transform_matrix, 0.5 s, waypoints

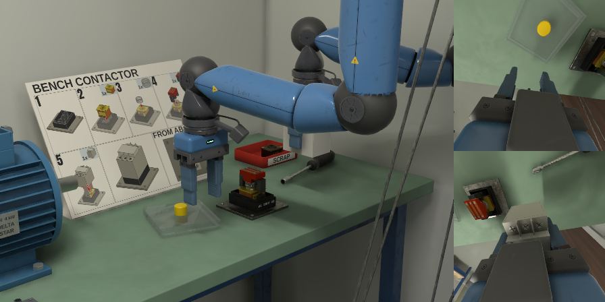R 375 -43 136, 0 -1 -100, -6 -100 1, 62. L 386 262 90, 0 -1 -100, -7 -100 1, 50. Base. Camera -527 1154 559, 66 -69 -29, -73 -69 -1
right matrix: 0.998 -0.064 -0.002 0.375 -0.064 -0.998 -0.006 -0.043 -0.002 0.006 -1.000 0.136; gripper: 0.062
left matrix: 0.998 -0.069 -0.001 0.386 -0.069 -0.998 -0.008 0.262 -0.001 0.008 -1.000 0.090; gripper: 0.050
base: 0.000 0.000 0.000

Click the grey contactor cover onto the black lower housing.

right matrix: 0.998 -0.065 0.000 0.420 -0.065 -0.998 0.001 0.064 0.000 -0.001 -1.000 0.132; gripper: 0.050
left matrix: 0.998 -0.068 -0.001 0.385 -0.068 -0.998 -0.002 0.267 0.000 0.002 -1.000 0.086
